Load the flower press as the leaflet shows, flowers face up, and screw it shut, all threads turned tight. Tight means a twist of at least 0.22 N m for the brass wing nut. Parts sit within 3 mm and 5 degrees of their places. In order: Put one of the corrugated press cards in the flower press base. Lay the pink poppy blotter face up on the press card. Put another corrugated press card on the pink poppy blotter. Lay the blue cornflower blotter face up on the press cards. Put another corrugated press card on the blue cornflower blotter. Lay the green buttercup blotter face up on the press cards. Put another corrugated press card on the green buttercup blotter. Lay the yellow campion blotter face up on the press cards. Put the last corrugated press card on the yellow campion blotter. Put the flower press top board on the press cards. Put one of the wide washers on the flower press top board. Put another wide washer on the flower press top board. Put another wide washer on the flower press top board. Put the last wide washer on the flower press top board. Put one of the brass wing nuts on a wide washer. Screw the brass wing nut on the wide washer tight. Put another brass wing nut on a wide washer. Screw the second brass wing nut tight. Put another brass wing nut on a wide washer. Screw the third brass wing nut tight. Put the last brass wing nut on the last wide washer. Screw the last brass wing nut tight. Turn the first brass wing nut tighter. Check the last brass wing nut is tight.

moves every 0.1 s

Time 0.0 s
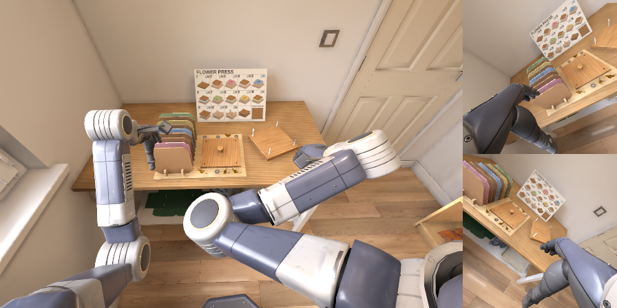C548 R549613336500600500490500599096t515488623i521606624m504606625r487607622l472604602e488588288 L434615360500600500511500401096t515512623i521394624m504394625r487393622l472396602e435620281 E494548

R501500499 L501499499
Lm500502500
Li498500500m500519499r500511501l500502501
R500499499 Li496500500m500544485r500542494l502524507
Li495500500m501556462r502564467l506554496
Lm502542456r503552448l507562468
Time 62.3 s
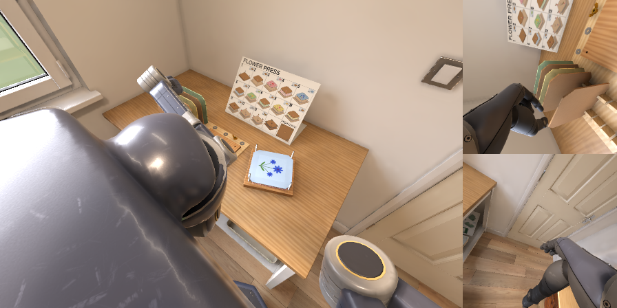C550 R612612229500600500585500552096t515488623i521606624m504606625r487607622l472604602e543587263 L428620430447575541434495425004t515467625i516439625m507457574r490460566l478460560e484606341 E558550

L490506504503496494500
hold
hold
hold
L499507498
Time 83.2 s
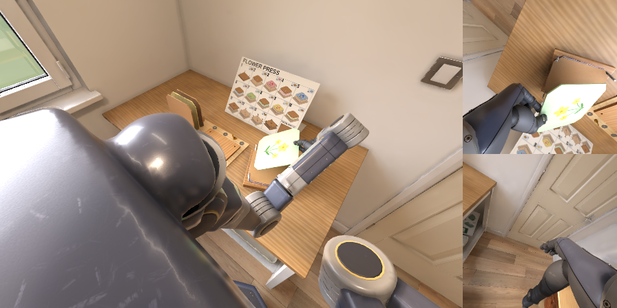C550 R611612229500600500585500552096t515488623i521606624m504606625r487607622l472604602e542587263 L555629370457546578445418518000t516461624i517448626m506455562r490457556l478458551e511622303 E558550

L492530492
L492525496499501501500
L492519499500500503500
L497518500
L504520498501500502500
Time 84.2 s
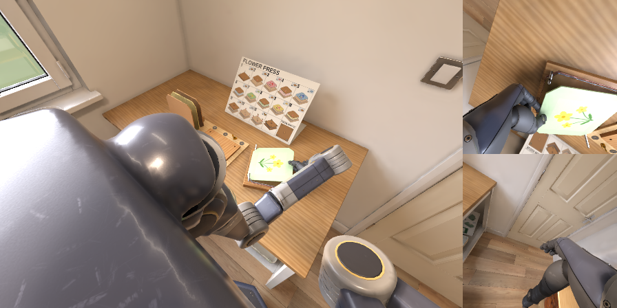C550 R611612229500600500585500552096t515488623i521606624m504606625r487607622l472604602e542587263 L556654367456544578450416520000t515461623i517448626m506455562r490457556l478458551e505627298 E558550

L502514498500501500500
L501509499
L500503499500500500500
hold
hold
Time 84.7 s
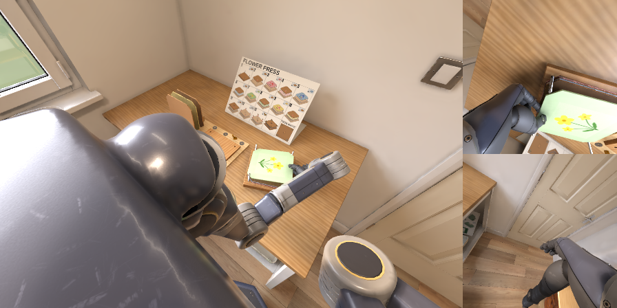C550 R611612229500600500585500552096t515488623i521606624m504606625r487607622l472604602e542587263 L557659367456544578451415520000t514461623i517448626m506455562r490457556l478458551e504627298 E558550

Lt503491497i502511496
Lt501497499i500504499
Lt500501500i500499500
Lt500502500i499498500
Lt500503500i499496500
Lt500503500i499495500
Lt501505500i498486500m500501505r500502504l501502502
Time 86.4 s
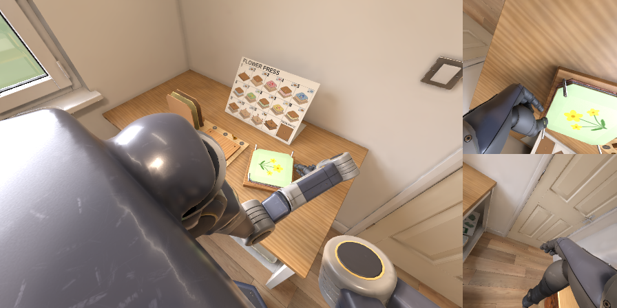C550 R611612229500600500585500552096t515488623i521606624m504606625r487607622l472604602e542587263 L563659365456544578450415520005t515467624i515439626m507456574r490459566l479461559e508625299 E558550

L499499499
hold
L500497500
L502486499
L504472498
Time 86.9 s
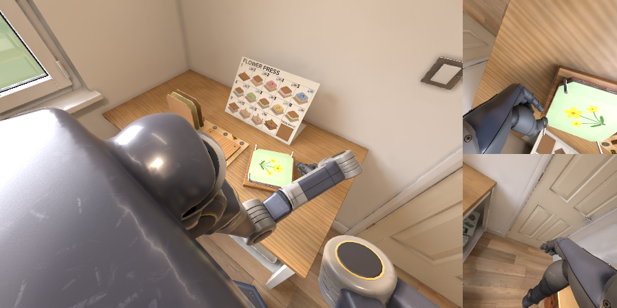C550 R611612229500600500585500552096t515488623i521606624m504606625r487607622l472604602e542587263 L564654365456544578450415520005t515467624i515439626m507456574r490459566l479461560e509624299 E558550

L503458500501498498500
L498450503502495496500e514491504
L480453513503490491500e505497503
L462462523504486487500
L452471529505485487500
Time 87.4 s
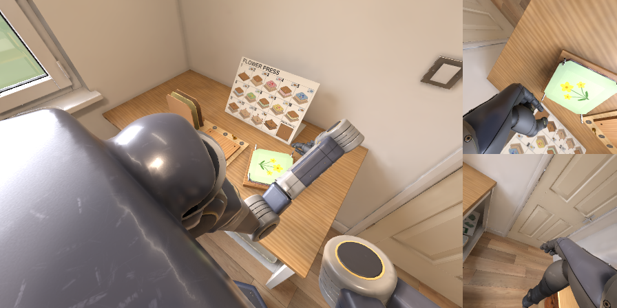C550 R611612229500600500585500552096t515488623i521606624m504606625r487607622l472604602e542587263 L553631373451548573435424506005t515467624i515439626m507456574r490459566l479461560e511623301 E558550

L450476530505486489500
L449479530505488490500
L448481530504489490500
L447484530504489490500
L448485530504489491500
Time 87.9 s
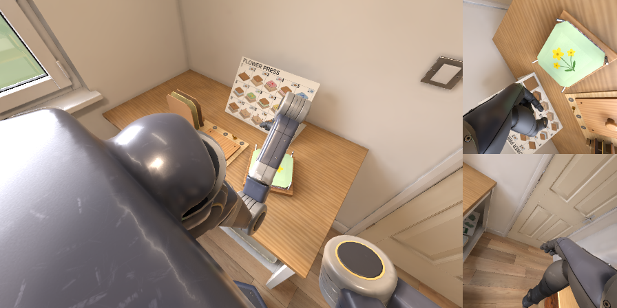C550 R611612229500600500585500552096t515488623i521606624m504606625r487607622l472604602e542587263 L525621390445554565422439485005t515467624i515439626m507456574r490459566l479461560e505625306 E558550

L447486530504490492500
L447487531504490491500
L447489531504490491500
L447491530503490492500
L447491530503490492500
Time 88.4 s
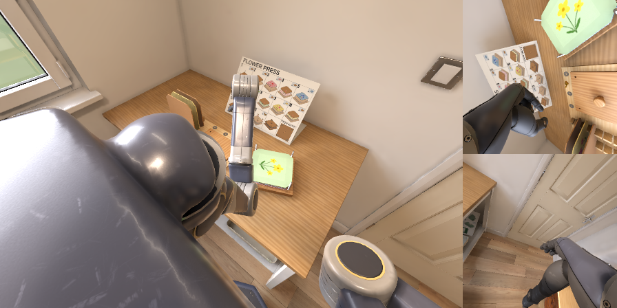C550 R611612229500600500585500552096t515488623i521606624m504606625r487607622l472604602e542587263 L495616407443559557418454466005t515467624i515439626m507456574r490459566l479461560e501622315 E558550

L446492531504490491500e496488523
L446494531504490491500
L446495530504490491500
L446497530504490491500
L446499530505489490500
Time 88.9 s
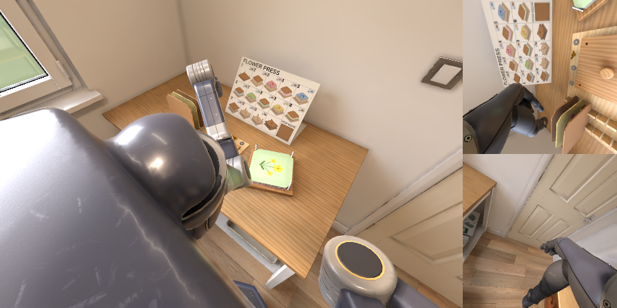C550 R611612229500600500585500552096t515488623i521606624m504606625r487607622l472604602e542587263 L465614425444566550420472447005t515467624i515439626m507456574r490459566l479461560e496615330 E558550

L447501530505488489500
L447504530505487489500
L451508528505487488500e482481522
L456512525505487487500
L468512519505488489500
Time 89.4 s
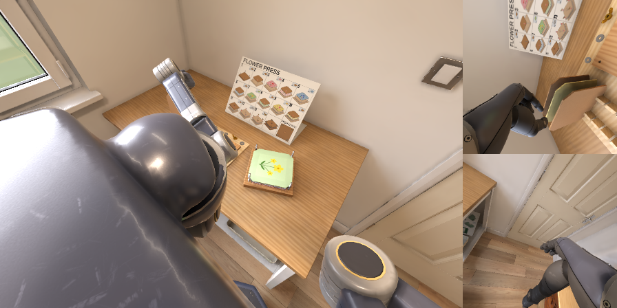C550 R612612229500600500585500552096t515488623i521606624m504606625r487607622l472604602e542587263 L441618440448574542431492428005t515467624i515439626m507456574r490459566l479461560e486604343 E558550

L479510511504491492500
L491506504502495496500
L498501500
hold
hold
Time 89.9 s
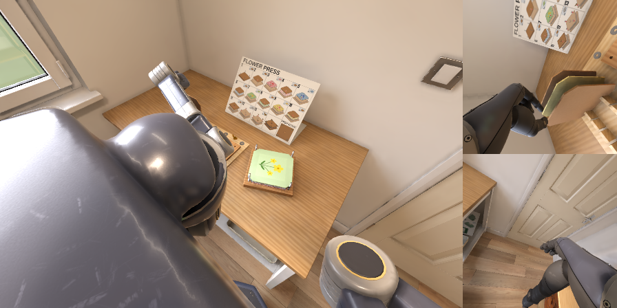C550 R612612229500600500585500552096t515488623i521606624m504606625r487607622l472604602e543587263 L435621443450577540437500422005t515467624i515439626m507456574r490459566l479461560e483602344 E558550

hold
L500499499
hold
L501498499
hold
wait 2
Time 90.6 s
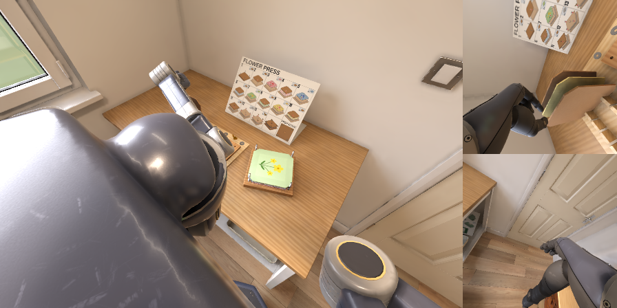C550 R612612229500600500585500552096t515488623i521606624m504606625r487607622l472604602e542587263 L435621443450577540437500422005t515467624i515439626m507456574r490459566l479461560e483602344 E558550

L499507499501500500500
L499514499
L499516498
L499513498
L499511498
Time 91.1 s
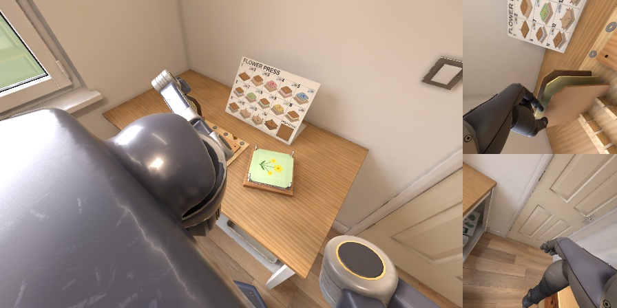C550 R612612229500600500585500552096t515488623i521606624m504606625r487607622l472604602e543587263 L435628443450576541437500422005t515467624i515439626m507456574r490459566l479461560e483605342 E558550

L500510499
L500506499
hold
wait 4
L500498498
hold
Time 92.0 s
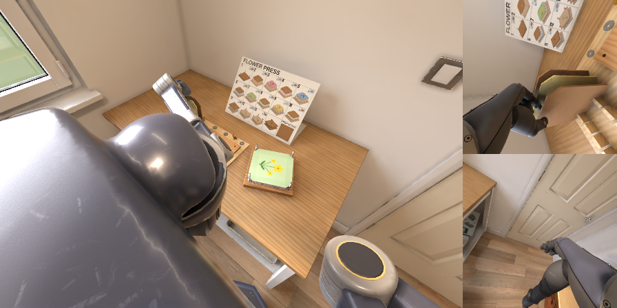C550 R612612229500600500585500552096t515488623i521606624m504606625r487607622l472604602e543587263 L435631444450576541437500422005t515467624i515439626m507456574r490459566l479461560e483606342 E558550

hold
hold
Lt500496500i501505500
hold
Lt500496500i501506500
Lt500496500i500506500
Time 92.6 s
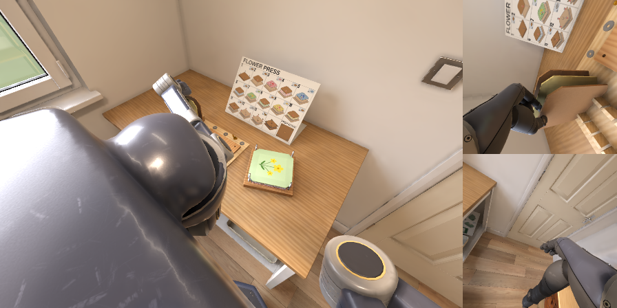C550 R612612229500600500585500552096t515488623i521606624m504606625r487607622l472604602e543587263 L435631443450576541437500422000t515463624i516445626m507456574r490459566l479461560e483606342 E558550

Lt500496500i500505500
Lt500496500
Lt501497499i501506498
Lt501491497i502511496m500500498r500500498l500500498
Lt502486495i503515494m500500497r500500497
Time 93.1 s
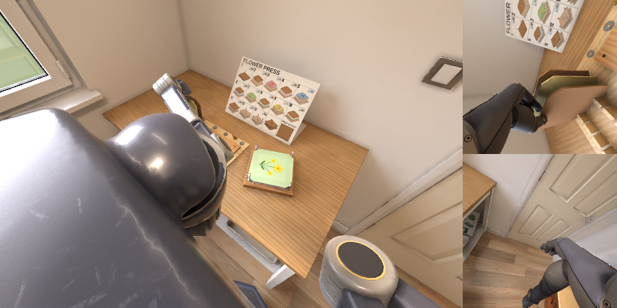C550 R612612229500600500585500552096t515488623i521606624m504606625r487607622l472604602e542587263 L435631443450576541437500422000t515462625i517448626m507456573r490459565l479461559e483606342 E558550

Lt501485494m500500497l501500497
Lt501485494i502515494m500500497r500500497
Lm500500497r500500497l501499497
Lm500500497
Lm500500497r500500497l500500498
Lt502485495m500500497l500500498
L499491498
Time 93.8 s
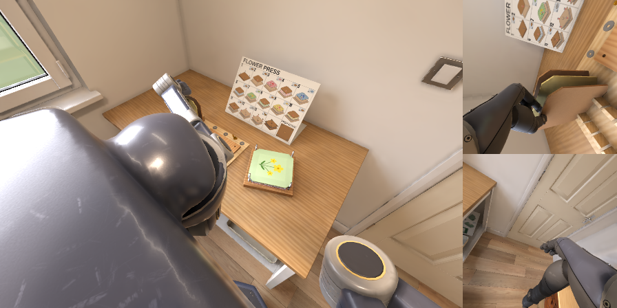C550 R612612229500600500585500552096t515488623i521606624m504606625r487607622l472604602e543587263 L435631443450576541437500422000t515462624i516448626m507456567r490459560l479460554e483606341 E558550

L499478498m500500497r500499497l500499498
L500465499
L500455499e502482513
L500447498m500499498r500499498l500499499e502477516
L500441498e499473517
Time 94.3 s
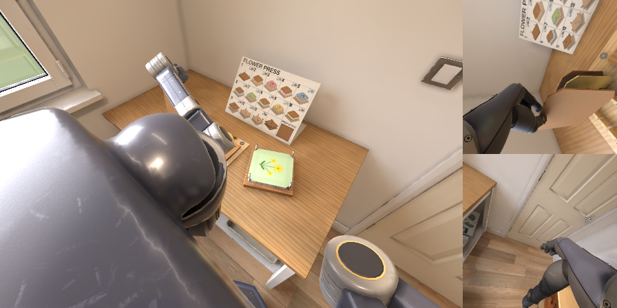C550 R612612229500600500585500552096t515488623i521606624m504606625r487607622l472604602e543587263 L435611443450576541437500422000t515461624i516448626m507456563r490458557l479459552e483598347 E558550

L500438499e496469517
L499436499e494465517
L509445492499504503500
L526460482497511510500
L542476475495515514500
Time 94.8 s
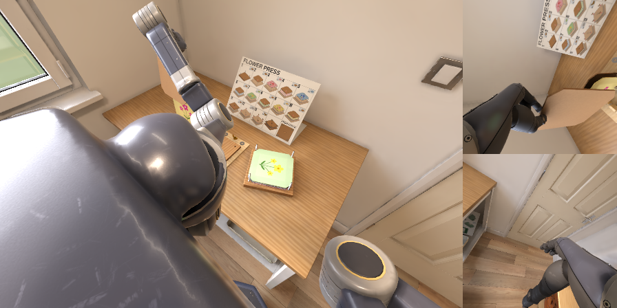C550 R612612229500600500585500552096t515488623i521606624m504606625r487607622l472604602e543587263 L441581440448574544431494428000t515461624i516448626m507455562r490458556l478458551e484585353 E558550

L551490470495515514500
L554500468495514513500
L554506467496513512500e528523483
L553509467496512511500e527523480
L553512467496511510500e523523478
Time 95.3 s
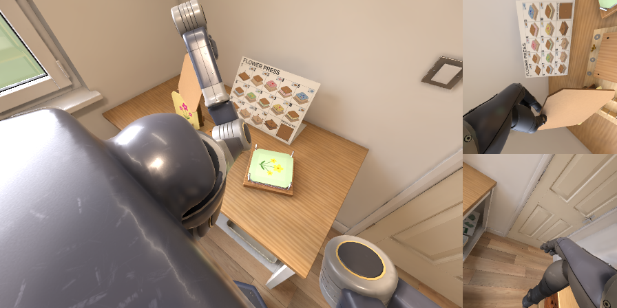C550 R611612229500600500585500552096t515488623i521606624m504606625r487607622l472604602e542587263 L469580424443564552419471449000t515461624i516448626m507455562r490458556l478458551e497596345 E558550

L553514468496511510500e521523476
L553515468496511510500
L553516468496510509500
L552517469496509508500
L551518469497510508500
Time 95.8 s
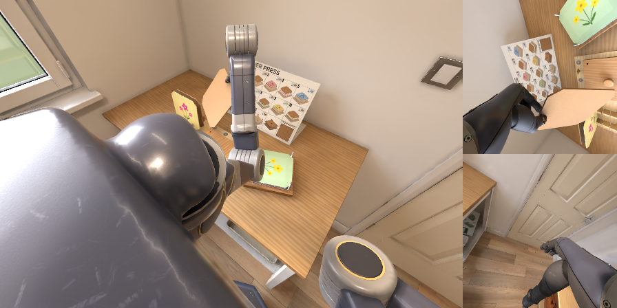C550 R611612229500600500585500552096t515488623i521606624m504606625r487607622l472604602e542587263 L498588407443557560418453467000t515461624i516448626m507455562r490458556l478458551e507608332 E558550

L550519469497510509500
L549521469497509509500
L549522469496509509500
L549523470496510509500
L549525470497511509500
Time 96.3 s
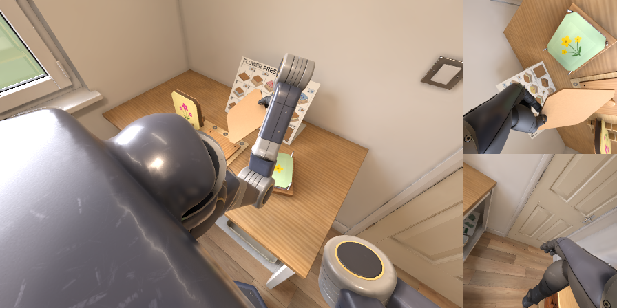C550 R611612229500600500585500552096t515488623i521606624m504606625r487607622l472604602e542587263 L526600391446551567423437486000t515461624i516448626m507455562r490458556l478458551e511616318 E558550

L547527471497511510500
L546528472496512511500
L543530473496512511500e507504483
L538531476496513511500
L530528480496512510500
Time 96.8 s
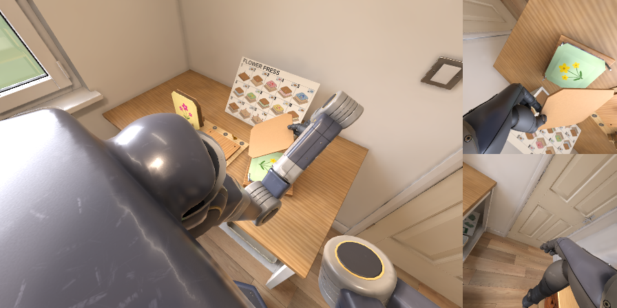C550 R611612229500600500585500552096t515488623i521606624m504606625r487607622l472604602e542587263 L551617376452545575438422506000t515461624i516448626m507455562r490458556l478458551e513619309 E558550

L520523486497509508500
L511515492498506504500
L504505496499503501500
hold
hold
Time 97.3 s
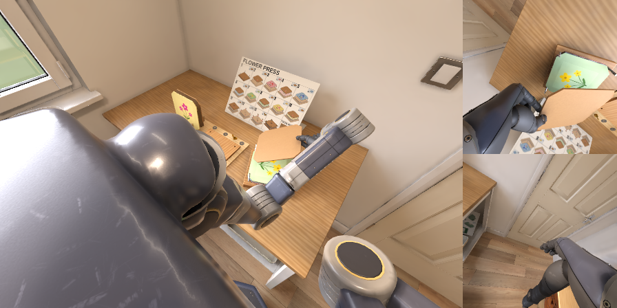C550 R611612229500600500585500552096t515488623i521606624m504606625r487607622l472604602e542587263 L557624372456543579445418515000t515461624i517448626m507455562r490458556l478458551e514620307 E558550

hold
hold
hold
L499500500t504485495i503514495r499499500
hold
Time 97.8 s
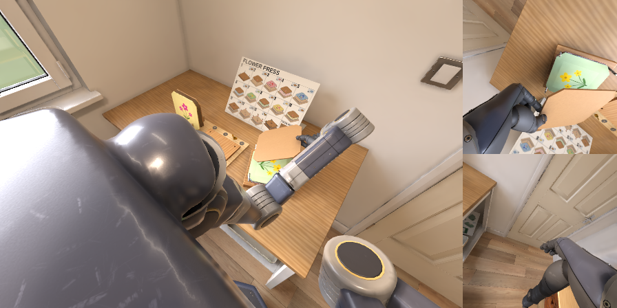C550 R611612229500600500585500552096t515488623i521606624m504606625r487607622l472604602e542587263 L557624373456543579445418515000t516461624i518447626m507455562r490458556l478458551e513620307 E558550

hold
L499499499t502486495i500516494
hold
L499500498
L497505495501499496500
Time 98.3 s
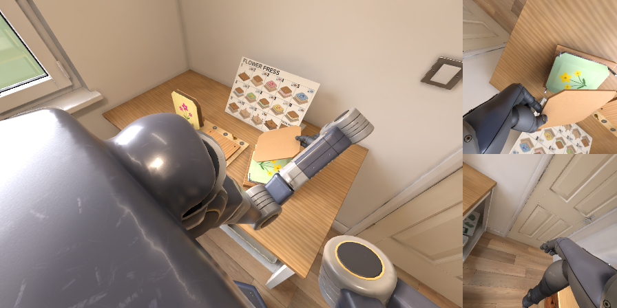C550 R611612229500600500585500552096t515488623i521606624m504606625r487607622l472604602e542587263 L557624372456543579445418515000t516462625i518449626m507455562r490457556l478458551e513620307 E558550

L494511492502499491500t503485494i501514494
L492517489502498488500
L492521488503498487500i502512495
L493524492502499491500
L495524497
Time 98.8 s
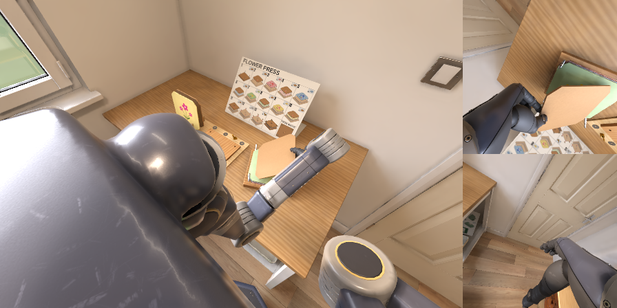C550 R611612229500600500585500552096t515488623i521606624m504606625r487607622l472604602e542587263 L554636368463549579430430510000t516461624i516448626m507455562r490457556l478458551e502628299 E558550

L494520500501500501500
L494517500501500503500
L500517499501500502500
L505518497501500502500
L507518496
